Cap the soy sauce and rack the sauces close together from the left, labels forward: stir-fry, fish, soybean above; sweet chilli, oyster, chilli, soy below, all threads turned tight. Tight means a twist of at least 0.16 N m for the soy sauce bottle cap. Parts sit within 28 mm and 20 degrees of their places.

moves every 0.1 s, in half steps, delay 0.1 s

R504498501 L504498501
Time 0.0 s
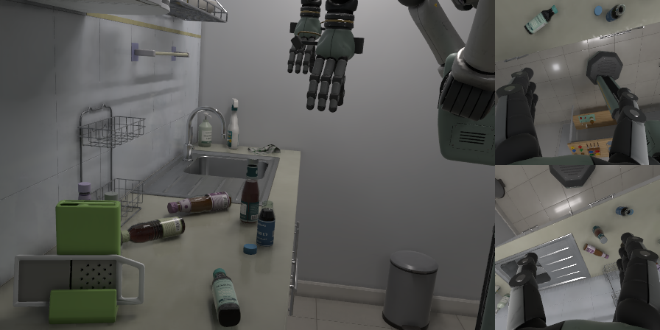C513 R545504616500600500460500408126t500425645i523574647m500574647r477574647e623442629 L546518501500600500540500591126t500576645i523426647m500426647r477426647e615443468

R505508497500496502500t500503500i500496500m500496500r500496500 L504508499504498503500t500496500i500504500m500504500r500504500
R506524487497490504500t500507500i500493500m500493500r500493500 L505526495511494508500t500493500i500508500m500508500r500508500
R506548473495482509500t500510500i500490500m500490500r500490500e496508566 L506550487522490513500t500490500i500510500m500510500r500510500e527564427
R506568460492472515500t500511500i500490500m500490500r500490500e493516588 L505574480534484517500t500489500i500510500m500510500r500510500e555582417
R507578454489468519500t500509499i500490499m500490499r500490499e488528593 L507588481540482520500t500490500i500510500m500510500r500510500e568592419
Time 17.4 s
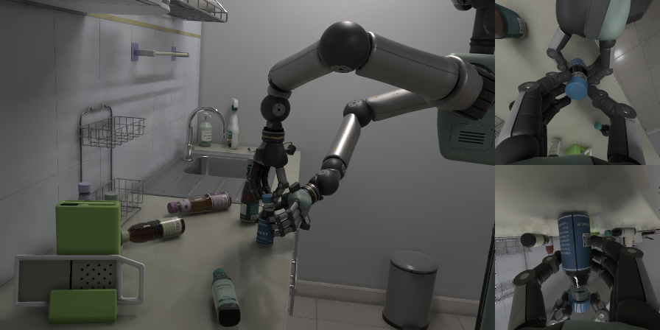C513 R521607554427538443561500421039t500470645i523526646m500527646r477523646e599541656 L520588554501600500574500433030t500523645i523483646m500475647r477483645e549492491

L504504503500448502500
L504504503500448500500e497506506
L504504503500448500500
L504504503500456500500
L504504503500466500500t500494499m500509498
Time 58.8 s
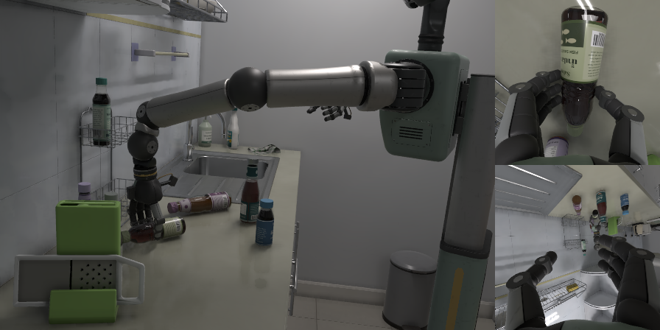C513 R568543682426545451554497416066t500458645i523541646m500541647r477542646e698519701 L442615549508599509565501424048t500536645i523470647m500470646r477470646e503517521

L502496498t500476494i500516497m500513498r500514498
L504486499t500477494
L502474500502500502500
L498458502503502508500t500478494i500514496m500511497
L496444501506506515500t500479494i500513496r500512497
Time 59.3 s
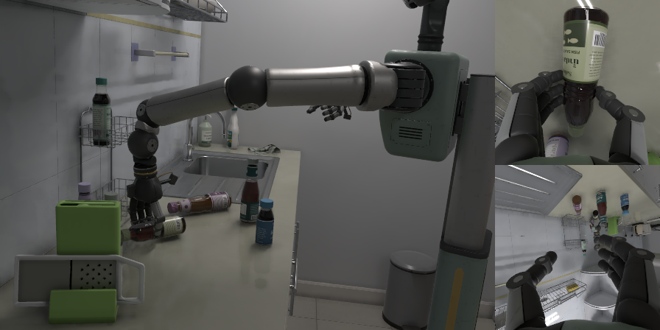C513 R568543681426545451554497416066t500458645i523541646m500541647r477542646e698519701 L442612549507599509565503424045t500535645i523472647m500472647r477472647e503514517

L489440504510510526500t500480495m500510497r500511497
L485448506515514535500t500481496i500512497m500509498
L489456506516518541500r500510498
Re495496505 L499464506516518545500e539492401
L513472506513518546500
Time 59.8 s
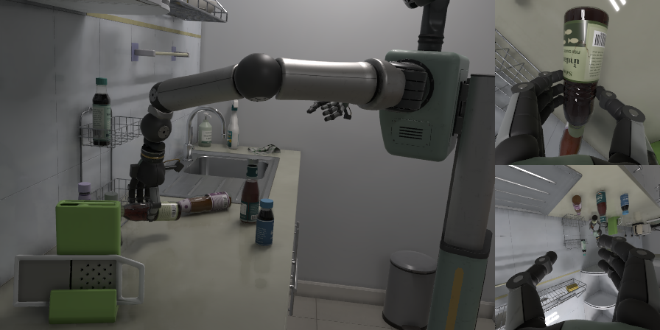C513 R568543681426545451554498416066t500458645i523541646m500541647r477542646e698519701 L438599551479596520551528419046t500536645i523472647m500472646r477472646e511508491

L526480504511518546500
L536486499507520546500
L545488498506522545500
L547490497504522545500
L547492495501522547500
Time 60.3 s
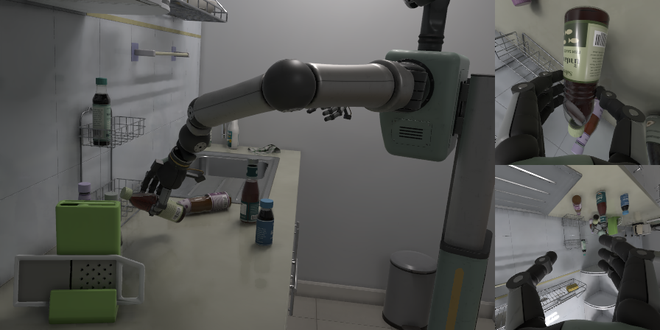C513 R568543681426545451554498416066t500458645i523541646m500541647r477542646e698519701 L445595552446577534517550415046t500536645i523472647m500472646r477472646e526513468

L545488494499522546500
L543486496497520546500
L539482498495520546500
L535482497493522546500
L532480501491522547500
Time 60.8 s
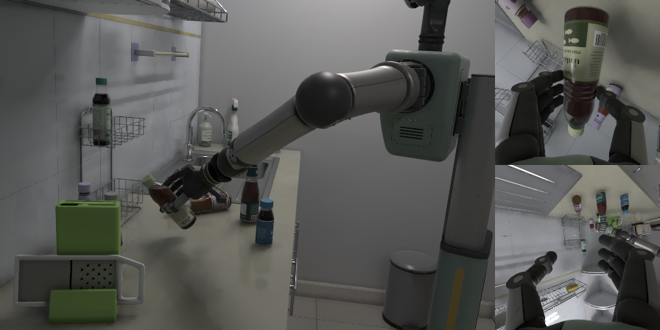C513 R568543681426545451554498416066t500458645i523541646m500541647r477542646e698519701 L455592551426551544480546413046t500536645i523472647m500472646r477472646e537516458

L534484505489518547500
L537488509487516547500
L543494512483516546500
L549500513481514544500e478544527
L549506513482512540500
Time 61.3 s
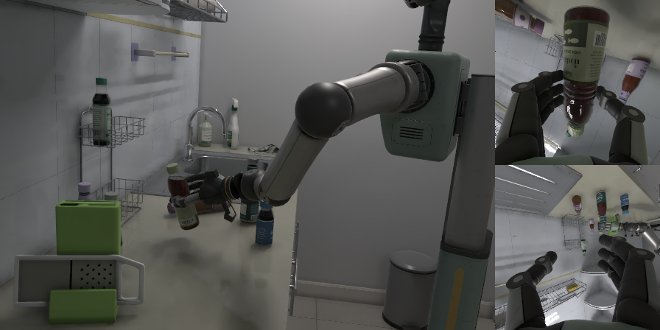C513 R568543681426545451554497416066t500458645i523541646m500541647r477542646e698519701 L465590553418524553451519415046t500536645i523472647m500472646r477472646e534523462

L541508510485508530500
L527502508491504521500
L516500504496502512500
hold
hold
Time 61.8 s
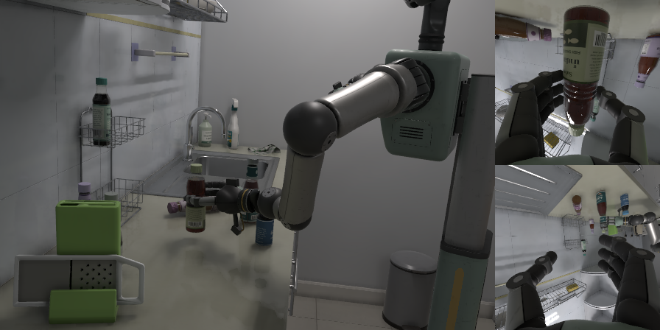C513 R568543681426545451554497416066t500458645i523541646m500541647r477542646e698518701 L473591556418512555444500417046t500536645i523472647m500472646r477472646e531530466

hold
L500504502
L499510504
L499518504
L499524504
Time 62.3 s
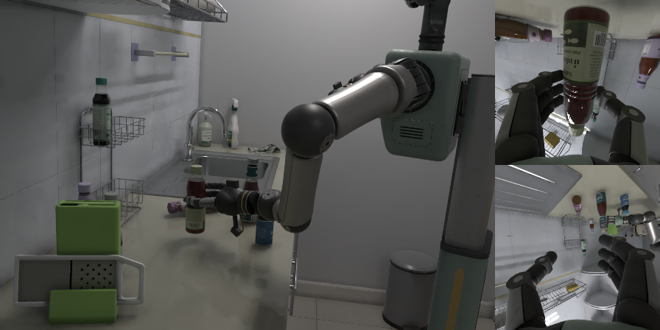C513 R568543681426545451554497416066t500458645i523541646m500541647r477542646e698518701 L472593556418512555444500417046t500536645i523472647m500472646r477472646e530531467

L501522504e499522510
L502516500500498500500e503520505
L502510498e504512501
L502504500e502506500
hold
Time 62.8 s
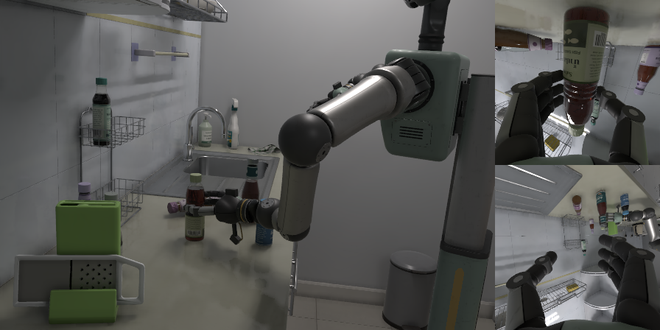C513 R568543681426545451554498416066t500458645i523541646m500541647r477542646e698518701 L472598557417512555445500417046t500536645i523472647m500472646r477472647e530536469

L502502498
hold
hold
Lt500490498i500506499m500504499r500505499
Lt500499500i500501500m500501500r500501500
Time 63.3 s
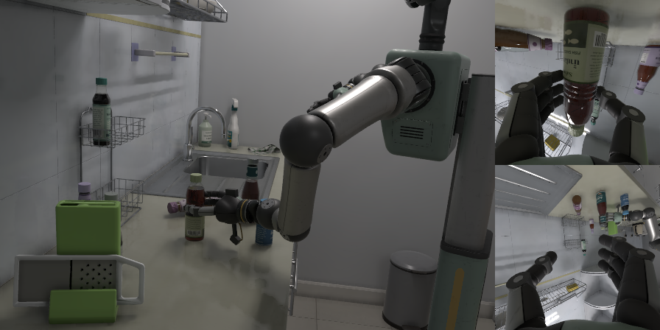C513 R568543681426545451554498416066t500458645i523541646m500541647r477542646e698518701 L472598557417512555445500416046t500536645i523472647m500472646r477472647e530536469

L500498498t500501500i500499500m500499500r500499500
hold
L500496500t500500499i500499500m500499500r500499500
L502496498t500501500i500499500m500499500r500499500
L507496497t500504500i500495500m500495500r500495500
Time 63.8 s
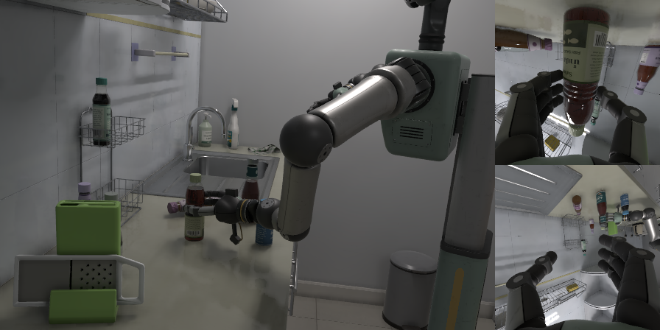C513 R568543681426545451554497416066t500458645i523541646m500541647r477542646e698518701 L472598557417512555445500416051t500539645i523470647m500470647r477470647e531535469

L511496492t500508500i500487499m500488500r500488500
L523496483t500511500i500486499m500487500r500486500
L536496473t500507500r500490500
L549496467t500503500i500495500
L554496463t500499500e526498475
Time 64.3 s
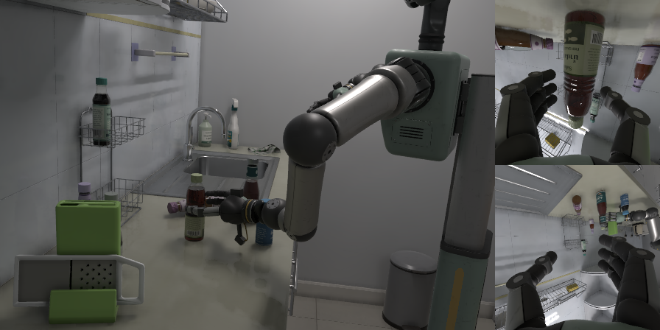C513 R568543681426545451554497416066t500458645i523541646m500541647r477542646e698518701 L478598553417512555445500416073t500548645i523456646m500457647r477457647e534534465

L547498470t500498500e525502479
L534498477e520502485
L516498488
L505498497
hold
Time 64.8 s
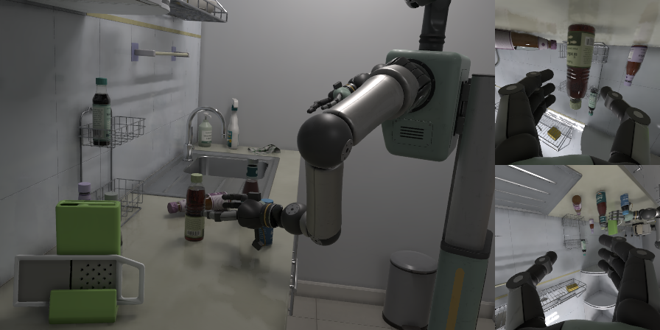C513 R568543681426545451554498416066t500458645i523541646m500541647r477542646e697519701 L487597547417512555445500416072t500546645i523455647m500456647r477456647e538534461

hold
L494482499498504498500
L484460500495510493500
L471434502490518488500
L465412505485526482500
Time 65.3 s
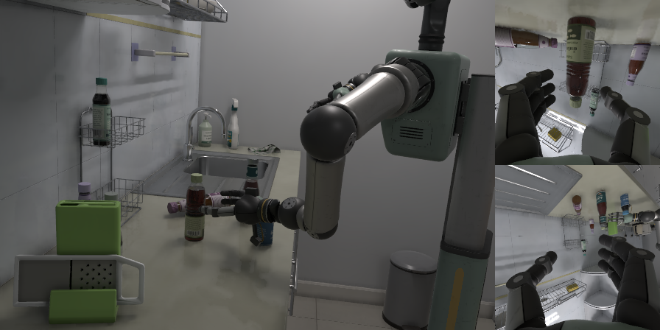C513 R568543681426545451554497416066t500458645i523541646m500541647r477542646e698519701 L484592548420517558441500419072t500546645i523455647m500456647r477456647e542522455

Re497500504 L469398502483530477500e584370448
L480390497481528477500e584384464
L499384492475524476500
L518380485473518476500
L535384479473514478500
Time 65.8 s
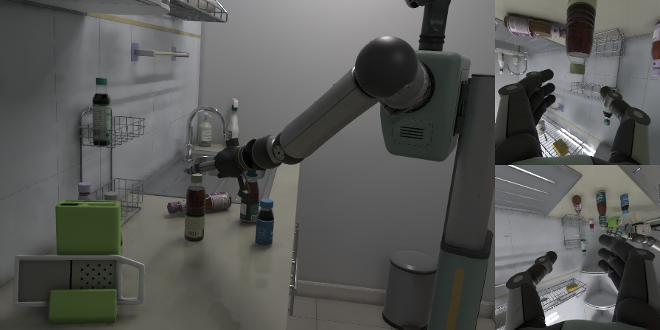C513 R568543681426545451554498416066t500458645i523541646m500541647r477542646e697519701 L480564548441542569424500435072t500546645i523455647m500456647r477456647e565492446

L546396476473510478500
L541420480476508482500
L530448486484506488500
L517472492493504493500
L507490497
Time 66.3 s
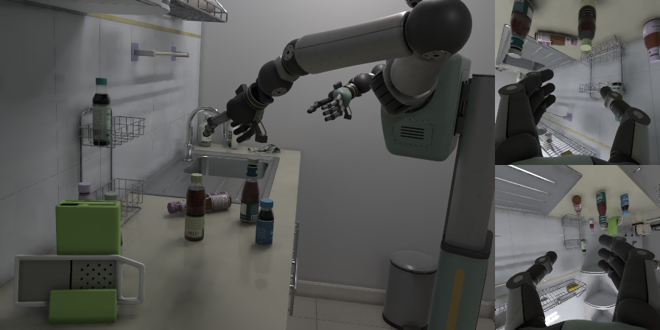C513 R568543682426545451554498416066t500458645i523541646m500541647r477542646e697519701 L489543542454564562420499441072t500546645i523455647m500456647r477456647e577482446

hold
L502498498500500500500
hold
L502498500
B500501505
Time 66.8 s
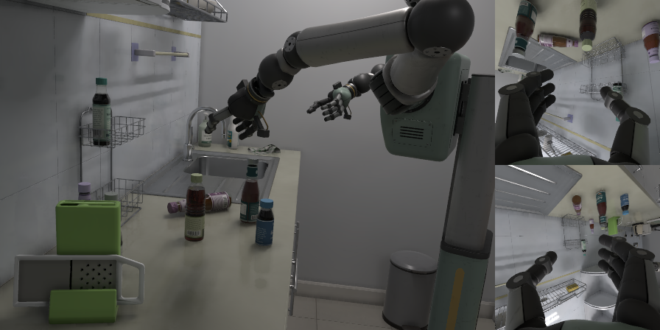C513 R568543681426545451554497416066t500458645i523541646m500541647r477542646e697519701 L490543542455564562419500441072t500546645i523455647m500456647r477456647e577482446

B500503514
B500505526
B500507538
B500508549
B500510557
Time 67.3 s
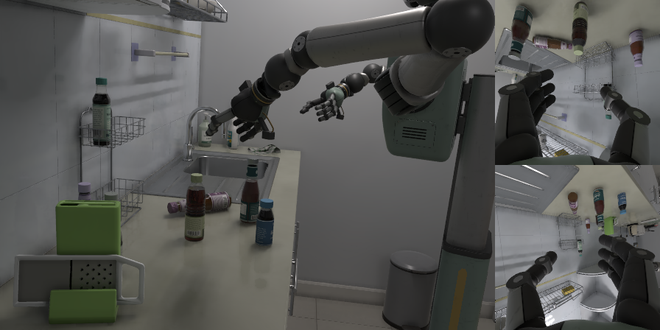C513 R557543673430545444561497421066t500458645i523541646m500541647r477542646e681519705 L492543528449564557425500434072t500546645i523455647m500456647r477456647e589482438

B500511565
B499513570
B499513576
B499514577
B499514578
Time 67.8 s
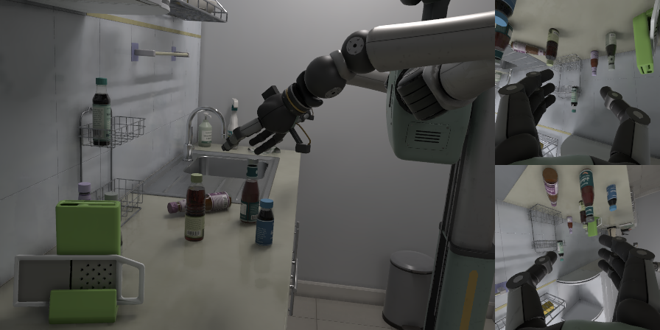C513 R531543644447545428580497439066t500458645i523541646m500541647r477542646e641519706 L505543486436564543444500417072t500546645i523455647m500456647r477456647e623482425

B499514577
B500512574
B500511567
B500511561
B500510552
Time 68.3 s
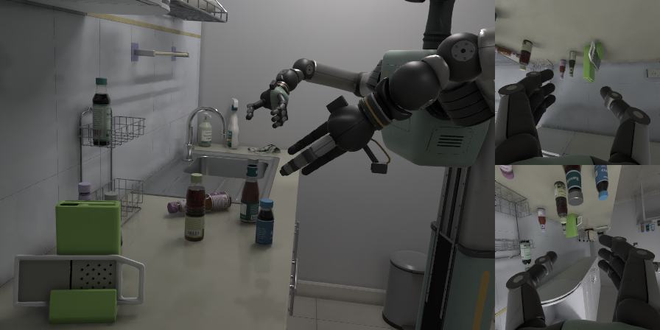C513 R512543607468545417593497463066t500458645i523541646m500541647r477542646e602519697 L530543448427564524469500405072t500546645i523455647m500456647r477456647e660482421

B500507542
B499505532
B500503520
B500502508
hold
